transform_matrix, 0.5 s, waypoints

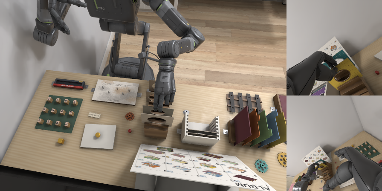R 427 27 402, 21 92 -32, 93 -29 -22, 96, tips 15 -12 123, 21 106 124, 4 106 125, -13 107 122, -28 104 102. L 618 394 190, 47 5 -88, -88 -8 -48, 0, tips 18 -51 120, 24 -64 126, 7 -64 126, -10 -40 66, -22 -39 60. Base. Camera 947 431 860, -47 -14 -87, -23 97 -3
right matrix: 0.296 0.931 0.211 0.427 0.247 -0.289 0.925 0.027 0.922 -0.222 -0.316 0.402; gripper: 0.096; thumb: 0.015 -0.012 0.123; index: 0.021 0.106 0.124; middle: 0.004 0.106 0.125; ring: -0.013 0.107 0.122; little: -0.028 0.104 0.102
left matrix: 0.091 -0.876 0.473 0.618 -0.996 -0.077 0.049 0.394 -0.007 -0.476 -0.879 0.190; gripper: 0.000; thumb: 0.018 -0.051 0.120; index: 0.024 -0.064 0.126; middle: 0.007 -0.064 0.126; ring: -0.010 -0.040 0.066; little: -0.022 -0.039 0.060
base: 0.000 0.000 0.000

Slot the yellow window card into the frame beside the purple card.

right matrix: 0.295 0.932 0.212 0.427 0.247 -0.289 0.925 0.027 0.923 -0.220 -0.315 0.402
left matrix: 0.091 -0.876 0.474 0.619 -0.996 -0.077 0.049 0.396 -0.007 -0.476 -0.879 0.206; thumb: 0.018 -0.058 0.117; index: 0.024 -0.062 0.125; middle: 0.006 -0.062 0.125; ring: -0.010 -0.040 0.067
